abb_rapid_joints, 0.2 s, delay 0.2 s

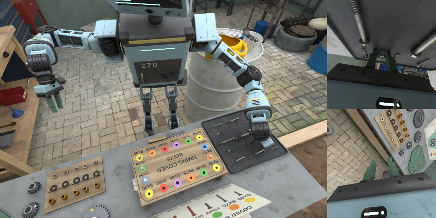R joints 100 110 -73 129 89 -71 120, 344 -498 267, 43 0 -90, 89 -16 42, 33. L joints 67 49 -56 71 -143 96 -64, 504 541 21, -11 52 -84, -98 -18 1, 25. Torso joints 464. Base. Camera 886 -35 838, -64 5 -77, 10 99 -2
T_ROB_R: MoveAbsJ [100.0,110.2,-72.8,129.2,89.3,-70.9,120.2], vmax, fine, tool0;
T_ROB_R: g_MoveTo 32.9;
T_ROB_L: MoveAbsJ [66.7,49.4,-56.3,71.4,-143.2,96.4,-63.5], vmax, fine, tool0;
T_ROB_L: g_MoveTo 24.6;
Set_torso [464.2];
Set_base [0.0,0.0,0.0];

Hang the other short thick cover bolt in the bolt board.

T_ROB_L: MoveAbsJ [67.6,49.2,-56.3,70.9,-143.1,96.8,-64.2], vmax, fine, tool0;
T_ROB_L: g_MoveTo 0.1;
